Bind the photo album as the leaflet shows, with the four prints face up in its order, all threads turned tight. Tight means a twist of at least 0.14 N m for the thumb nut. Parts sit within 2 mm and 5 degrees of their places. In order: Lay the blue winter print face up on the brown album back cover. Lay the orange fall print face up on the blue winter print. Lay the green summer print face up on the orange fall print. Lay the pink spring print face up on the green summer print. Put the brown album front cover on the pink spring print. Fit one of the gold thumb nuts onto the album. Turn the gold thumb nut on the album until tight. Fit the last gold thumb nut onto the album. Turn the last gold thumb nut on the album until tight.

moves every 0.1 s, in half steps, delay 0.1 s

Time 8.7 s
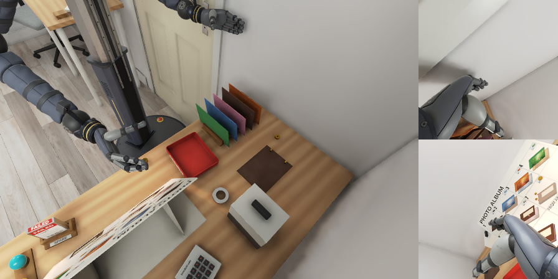C556 R462624326599491513514514402096t515488623i521606624m504606625r487607622l472604602e353590382 L523607448535497406406495465096t515512623i521394624m504394625r487393622l472396602e425594535

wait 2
Ri501500500r500489501l500498501
Ri502500500m501500500r500458494l502476507
Rm502500500r502436467l506446496
Rm502500500r503449447l507439468
Ri501500500r502476456l504462454
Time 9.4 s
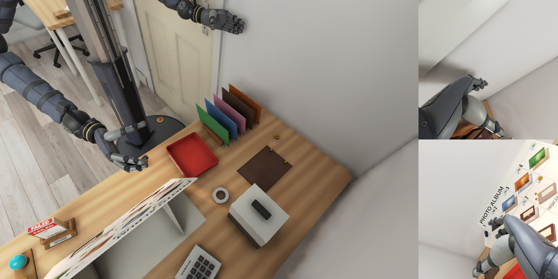C556 R462624326599491513514514402096t515488623i523605624m505606625r488563614l474578609e353590382 L523607448535497406406495465096t515512623i521394624m504394625r487393622l472396602e425594535

Rl502488463
Rl500500483
Rr500501495l501500494
R502500500r500500498
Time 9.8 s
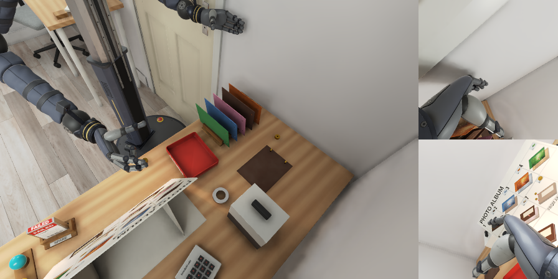C556 R462624326599491513514514402096t515488623i524605624m506606625r490539570l478539561e353590382 L523607448535497406406495465096t515512623i521394624m504394625r487393622l472396602e425594535

R506500505498498502500r500500498
R513502509493496505500r500500499
R523502514487496507500
R534502520481494510500
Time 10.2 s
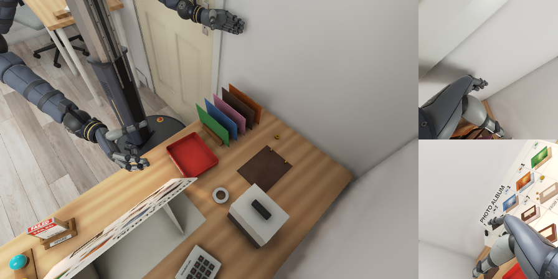C556 R463624327599493515515512402096t515488623i524605624m506606625r490540567l479539559e354590382 L523607448535497406406495465096t515512623i521394624m504394625r487393622l472396602e425594535

R542504526476490514500e515510487
R549504531472488515500e516508482
R555504536466486519500e520512484
R560504542460484520500e525516487
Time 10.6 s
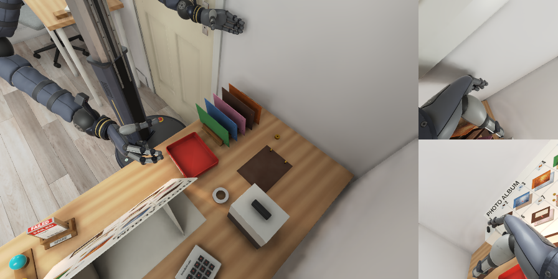C556 R472625332598505521521497402096t515488623i524605624m506606625r490540567l479539559e357593380 L523607448535497406406495465096t515512623i521394624m504394625r487393622l472396602e425594535

R564502547456482520500e528516485
R567500551450482521500e532516483
R571498553442480520500e534516479
R571498555438478520500e538516478
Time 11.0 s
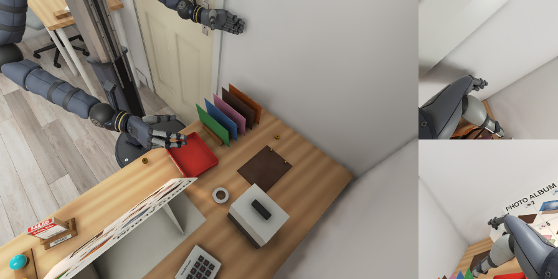C556 R487627344591531528538466414096t515488623i524605624m506606625r490540567l479539559e365597376 L523607448535497406406495465096t515512623i521394624m504394625r487393622l472396602e425594535

R569496555432478519500e538516478
R567492555426478519500
R565490553422476516500
R563486551418476514500
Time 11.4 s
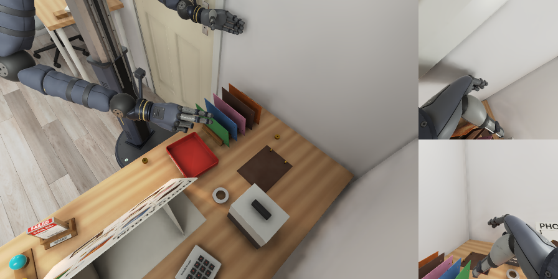C556 R502627356581556518557435449096t515488623i524605624m506606625r490540567l479539559e375601372 L523607448535497406406495465096t515512623i521394624m504394625r487393622l472396602e425594535

R559482548414476511500
R558478544413476509500
R554474540411478507500e549504471
R550470537409478503500e549504477
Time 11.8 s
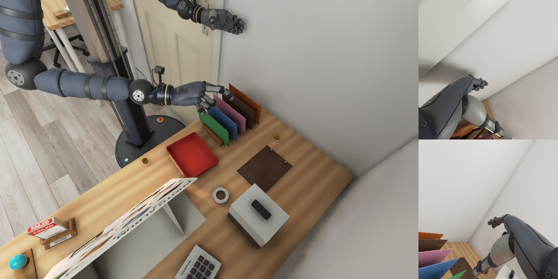C556 R514624364575566495566425500096t515488623i524605624m506606625r490540567l479539559e383602367 L523607448535497406406495465096t515512623i521394624m504394625r487393622l472396602e425594535

R547466537407478501500e549502475
R543462531408480499500e547498473
R538458526408482499500e545496472
R534456526410482497500e545494472
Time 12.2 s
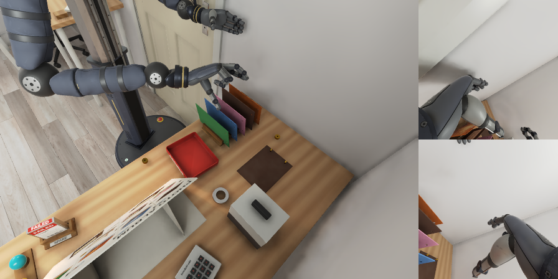C556 R524616371577552464562446557096t515488623i524605624m506606625r490540567l479539559e393603362 L523607448535497406406495465096t515512623i521394624m504394625r487393622l472396602e425594535

R532454523414484495500e543492474
R528454523418484494500e541490474
R526454523420486492500e539490476
R522456520424488492500e536490478
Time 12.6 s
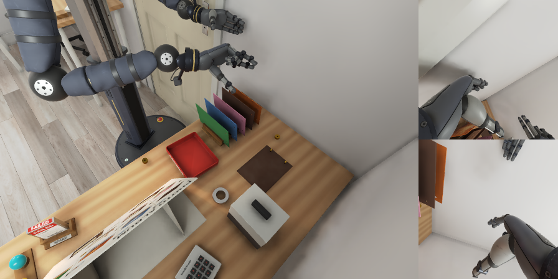C556 R531605376584520450552493585096t515488623i524605624m506606625r490540567l479539559e403601357 L523607448535497406406495465096t515512623i521394624m504394625r487393622l472396602e425594535

R518456520430490493500e532490481
R514458520437490492500e530490483
R512462517444492492500e526490485
R509468515450494493500e524490486
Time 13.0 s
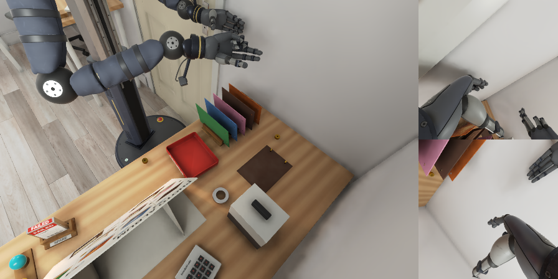C556 R536594380588488454547535581096t515488623i524605624m506606625r490540567l479539559e410599353 L523607448535497406406495465096t515512623i521394624m504394625r487393622l472396602e425594535

R507472515456496494500e519490488
R505478513464496496500e517492490
R505480509472496497500e513492491
R503486506480498498500
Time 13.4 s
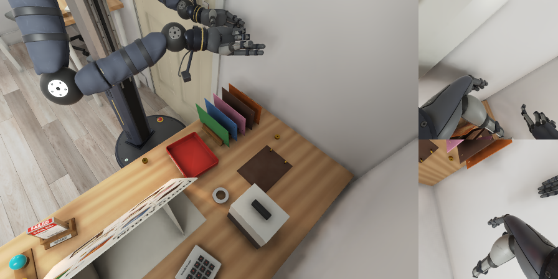C556 R537587384589471465546558567096t515488623i524605624m506606625r490540567l479539559e415597350 L523607448535497406406495465096t515512623i521394624m504394625r487393622l472396602e425594535

R502492504486498497500
R500498502
hold
hold
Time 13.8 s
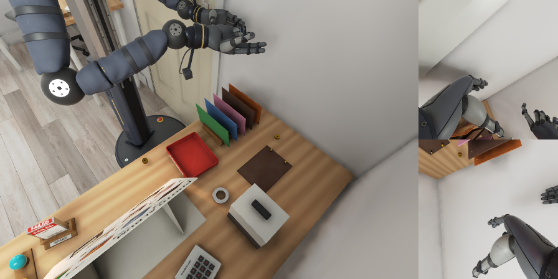C556 R538585385589465470546565561096t515488623i524605624m506606625r490540567l479539559e416596349 L523607448535497406406495465096t515512623i521394624m504394625r487393622l472396602e425594535

hold
B500500498
B500500493
B500500485
R500500500 B500500478
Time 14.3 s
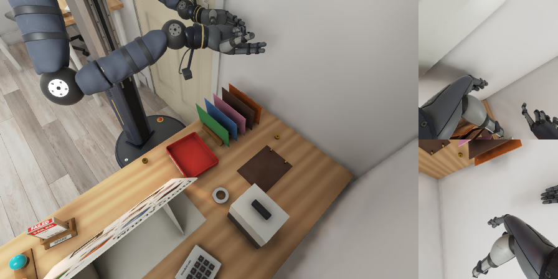C556 R537585383588465468547564560096t515488623i524605624m506606625r490540567l479539559e414596349 L523607447534497406406495466096t515512623i521394624m504394625r487393622l472396602e427594535

B500500471
R498500498 B500500464
L500500498 B500500458
B500500452
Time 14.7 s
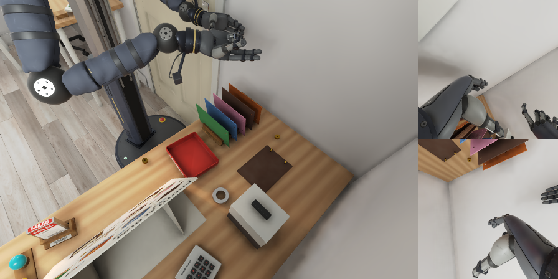C556 R531585374586465462552564556096t515488623i524605624m506606625r490540567l479539559e406596350 L522607438526497404404495474096t515512623i521394624m504394625r487393622l472396602e432594534

B500500446
B500500441
B500500436
B500500432
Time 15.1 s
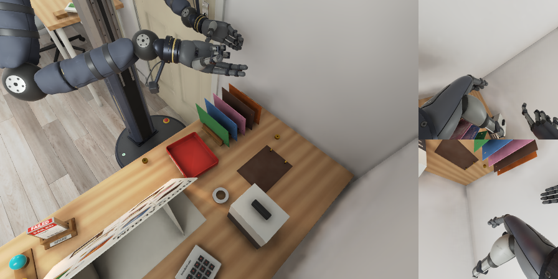C556 R514585354577465447561564546096t515488623i524605624m506606625r490540567l479539559e385596354 L518607419508497400400495492096t515512623i521394624m504394625r487393622l472396602e449594528

R498500500500502500500 B500500427
L498500500 B500500424
B500500421
B500500419
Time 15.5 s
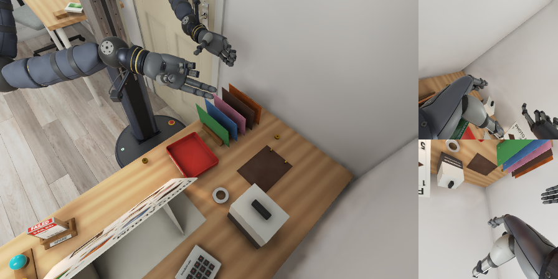C556 R493585337565465432569564533096t515488623i524605624m506606625r490540567l479539559e369597361 L509607400489497401401495511096t515512623i521394624m504394625r487393622l472396602e461594522

B500500417
B500500416
B500500416
L500498500 B500500416
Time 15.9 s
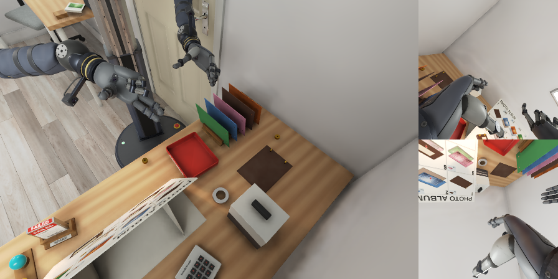C556 R458585320543465417576564512096t515488623i524605624m506606625r490540567l479539559e342597380 L490607376461497408408495539096t515512623i521394624m504394625r487393622l472396602e480594505

B500500416
B500500417
B500500420
B500500423
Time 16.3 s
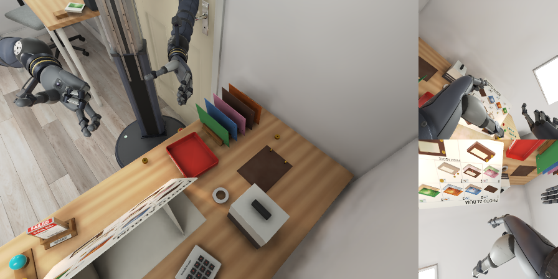C556 R428585314524465409576564495096t515488623i524605624m506606625r490540567l479539559e330597396 L472607362442497419419495558096t515512623i521394624m504394625r487393622l472396602e488594492

B500500426
B500500430
B500500434
B500500439
